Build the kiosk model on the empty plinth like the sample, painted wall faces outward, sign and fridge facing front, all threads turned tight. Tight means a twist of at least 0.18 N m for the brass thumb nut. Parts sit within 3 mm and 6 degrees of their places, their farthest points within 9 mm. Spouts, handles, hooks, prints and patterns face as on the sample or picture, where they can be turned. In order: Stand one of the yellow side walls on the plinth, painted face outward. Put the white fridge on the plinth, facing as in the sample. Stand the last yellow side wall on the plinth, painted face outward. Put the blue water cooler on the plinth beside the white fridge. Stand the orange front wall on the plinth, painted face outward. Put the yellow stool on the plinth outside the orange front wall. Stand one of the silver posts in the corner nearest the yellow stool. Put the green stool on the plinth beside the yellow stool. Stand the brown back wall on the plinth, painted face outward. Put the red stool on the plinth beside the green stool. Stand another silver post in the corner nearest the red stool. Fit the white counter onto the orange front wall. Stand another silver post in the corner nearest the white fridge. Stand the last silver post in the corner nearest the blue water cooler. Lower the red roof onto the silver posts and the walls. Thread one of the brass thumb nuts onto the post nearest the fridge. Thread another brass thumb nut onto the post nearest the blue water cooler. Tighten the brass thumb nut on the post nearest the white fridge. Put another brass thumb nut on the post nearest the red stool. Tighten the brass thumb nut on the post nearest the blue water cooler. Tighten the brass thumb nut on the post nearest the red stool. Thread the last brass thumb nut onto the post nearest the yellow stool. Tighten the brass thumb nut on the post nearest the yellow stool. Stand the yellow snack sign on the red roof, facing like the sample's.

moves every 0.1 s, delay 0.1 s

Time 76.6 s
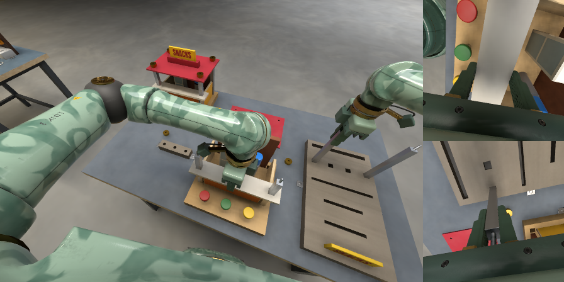C553 R599607329500600499465499406016e623546261 L516616299500600500537500593051e446557318

L499504499500501500500
hold
hold
R500492500 L500500500500500500517
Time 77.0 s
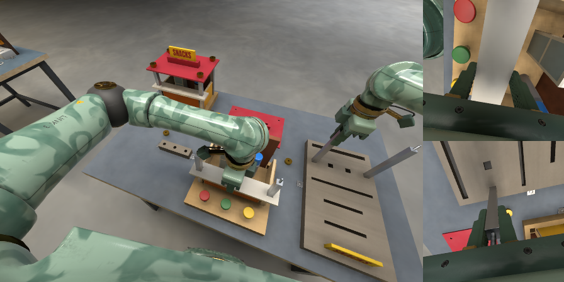C553 R599607329500600499465499406016e623546261 L515617299500600500538500593051e446558318

R500484500
R499477500
R499475500 L500497499
R500478499 L499489500
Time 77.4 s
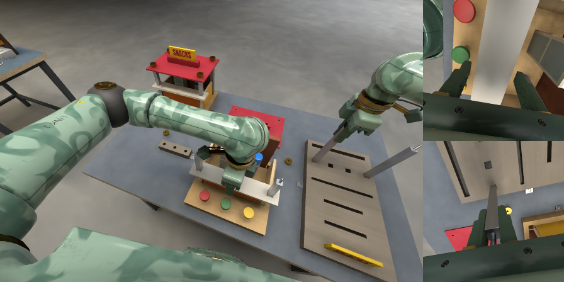C553 R599598330500600499465499406016e624542261 L516617299500600500538500593068e446557318

R500483499 L500478503e500487504
R500490500 L500466509e499478505
L500458516e498469506
L499458522e498469504
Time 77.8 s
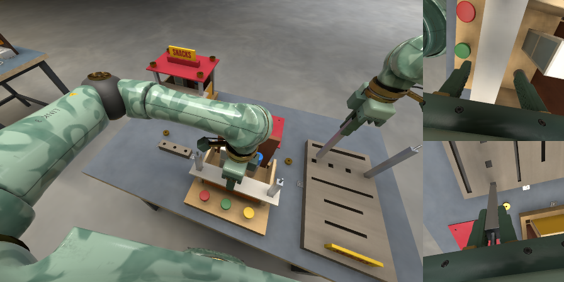C553 R599594330500600499465499406016e624540261 L515606302500600500538500593068e445548320

L500462524e497473503
L500471521e499480501
L499482515e498488501
L500491508e499494500
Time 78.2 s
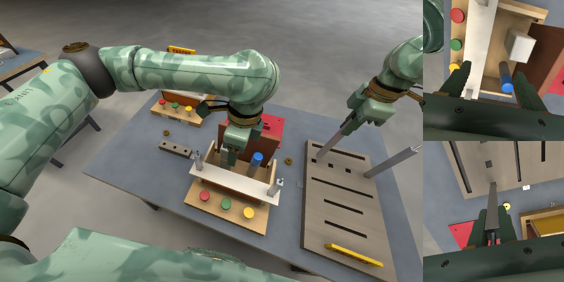C553 R599594330500600499465499406016e624540261 L516591311500600500538501593068e444539321

Le501499500
L500499500
hold
hold
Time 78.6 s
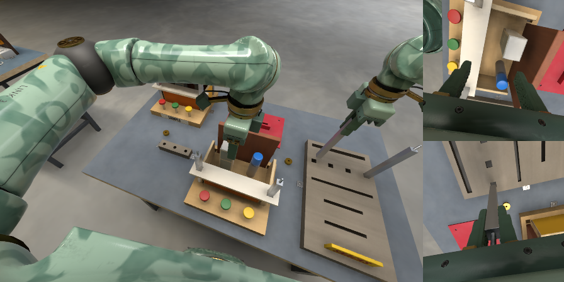C553 R599594330500600499465499406016e624540261 L516590313500600500538501593068e444538321

B503501504
B507503510
B512505516
B515507521
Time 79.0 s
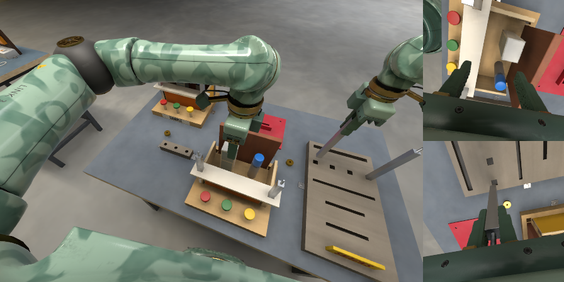C553 R599594330500600500465499406016e623540263 L516590313500600500538500593068e443538322

R499499500 L499500500 B519508525
B521508528
B521509529
B520509528
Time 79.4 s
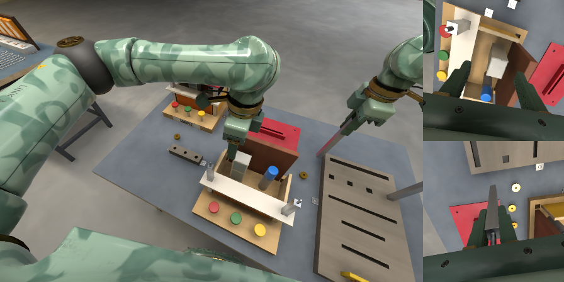C553 R599594330500600499465499406016e623540264 L516590313500600500538500593068e442538321

B518508525
B515506522
B512505516
B507503510
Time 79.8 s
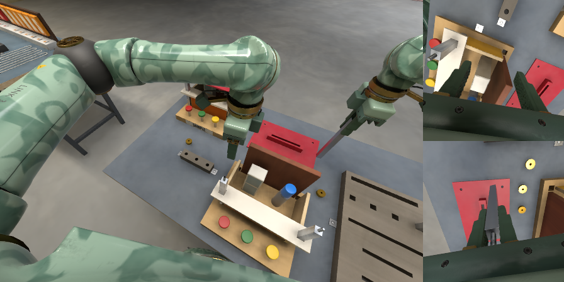C553 R599594329500600499465499406016e624540261 L516590313500600500538501593068e444538320

hold
hold
hold
hold
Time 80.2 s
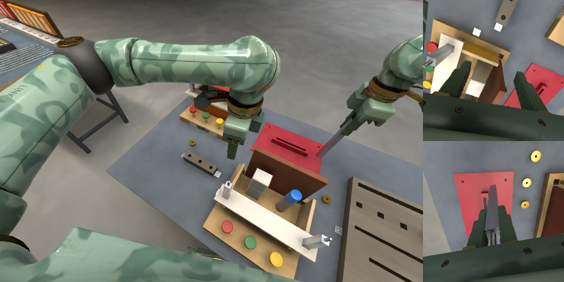C553 R599594330500600499465499406016e624540261 L516590313500600500538500593068e444538321

hold
hold
hold
R495489501 L494507506500496500500
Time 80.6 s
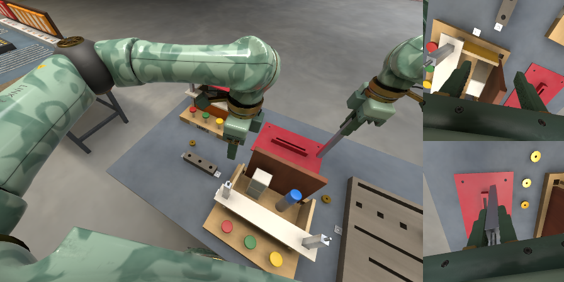C553 R599594329500600499465499406016e624540261 L516590313500600500538500593068e444538321

R486479504500501500500 L486517514500491500500
R470478508500502500500 L478526522500485500500
R455481511500503500500 L472532530500481500476
R446486511500504500500 L470535533500479500500
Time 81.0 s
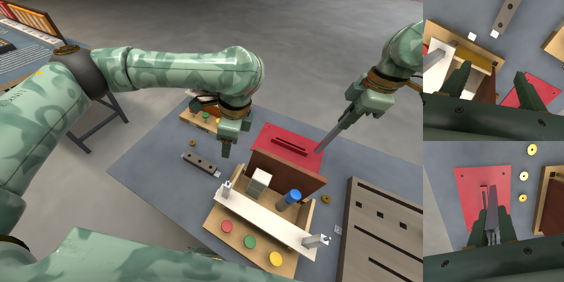C553 R587586333500600499462499408016e619535268 L507601322500600499518501598068e435545320

R441490508500504500500 L468537534501477500500
R440495502500504500500 L468536534501477500500
R441497497500504500500 L469535534501478500500
R441499493501504501500 L469535533501478500500
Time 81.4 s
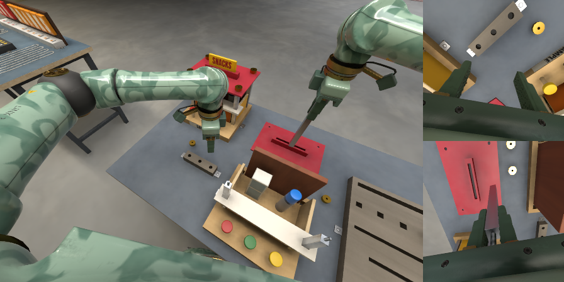C553 R564583335501600499457499410016e607531279 L495615336499600499487501599056e425554317

R442501488500504501500 L470535533501479500500
R443504483500504500500 L472536531501480500500
R446508480500504500500 L476536527501483500500
R455514479500504501500 L483531518501488500500
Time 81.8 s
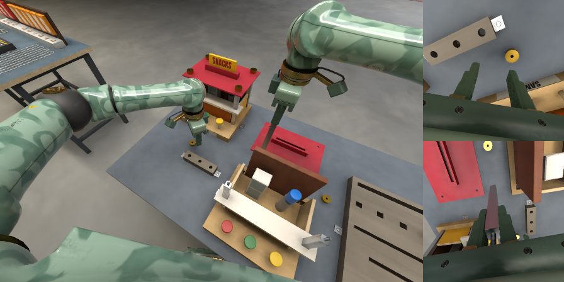C553 R536586328501600499450500413016e596529287 L481633351499600499454500589044e421562314

R466520481500503501500 L492522509501494500500
R482523484 L499511503
R495523485
R502520486 L501499499
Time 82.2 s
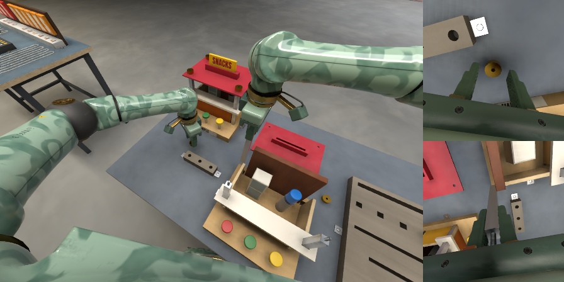C553 R527595320500600499448500415016e592533289 L479640354499600500450500586044e422565313

R503516487
R502508492
hold
R500499499
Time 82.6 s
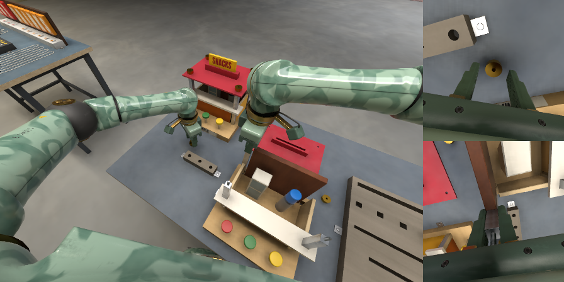C553 R527600317500600499448499415016e594536288 L479640354499600500450500586044e422565313

hold
hold
R500500500 L500502499
R500502500 L500504500
R500503500 L500504500500499500500
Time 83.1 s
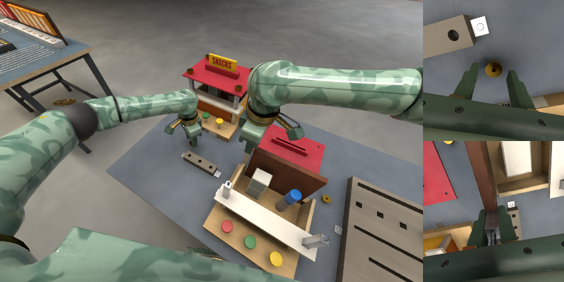C553 R527601317500600499448499415016e594536288 L479641354499600500450500586044e423566313

R501503500 L500504500
R500504499 L500504500
R500504499 L500504499
R500504499 L500504499
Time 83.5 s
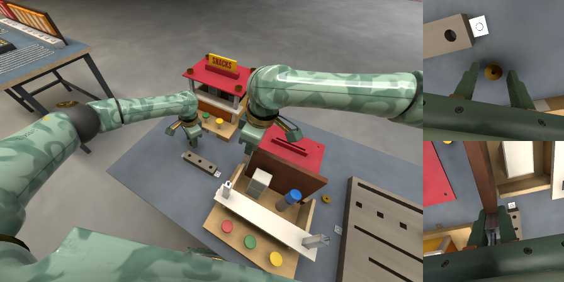C553 R527602317500600499448500415016e594538288 L479643354499600500449500586044e423567313

R500505499 L500504500
R500505500 L500504500
R500506500 L500504500
R500506499 L500503500
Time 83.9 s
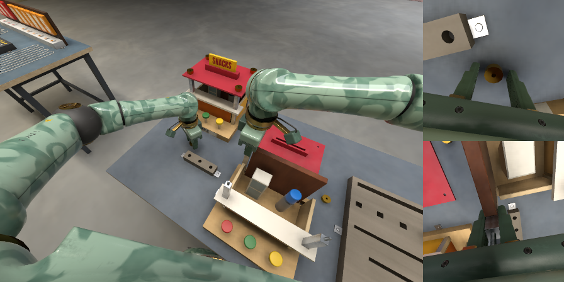C553 R527604317500600499448499415016e593539288 L479645354499600500449500586044e424568313

R500506499 L500501499500500499460
R500506500 L500499499500500499460
R500506500 L500499500500500500471
R500506499
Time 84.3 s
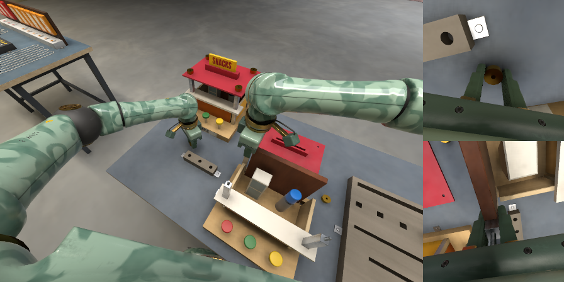C553 R528606317500600499448499415016e593540288 L479645354500600500449500586027e424568312

R500506499
hold
hold
hold
R500501499500500500516
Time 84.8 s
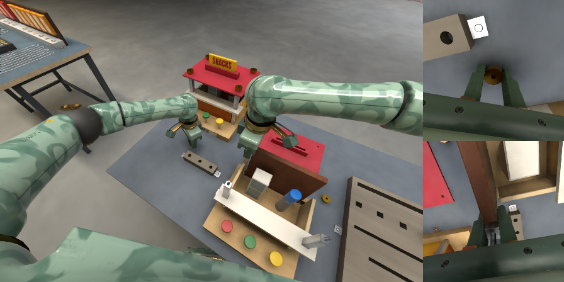C553 R527607317500600499448499415016e593541288 L479645354500600500449500586027e424568312

R500497499
R500486499
R500474500
R500465499
